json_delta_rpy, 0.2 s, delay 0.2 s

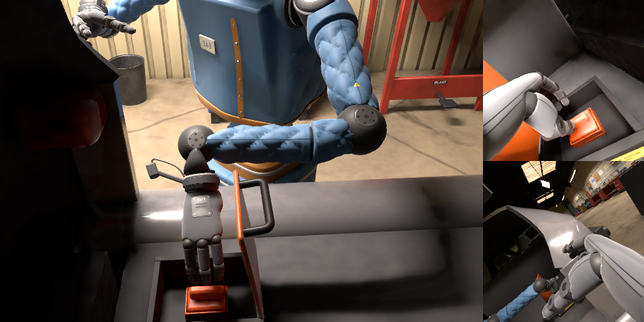R 440 -85 395, -7 99 -14, 99 9 11, 96, tips 17 -13 122, 29 106 124, 6 107 125, -18 107 121. L 614 363 118, 10 15 -98, -66 -73 -18, 30, tips 17 -23 123, 26 -70 125, 6 -70 125, -15 -70 120. Camera 927 748 705, -60 -54 -58, -66 75 -1

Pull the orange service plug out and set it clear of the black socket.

{"left": {"position": {"x": 1.7, "y": 3.0, "z": -21.0}, "grip": 0.24, "thumb": {"thumb_x": 0.0, "thumb_y": -1.2, "thumb_z": 0.0}, "index": {"index_x": 0.0, "index_y": 1.1, "index_z": 0.0}, "middle": {"middle_x": 0.0, "middle_y": 2.1, "middle_z": 0.0}, "ring": {"ring_x": 0.0, "ring_y": -1.6, "ring_z": -0.7}}}
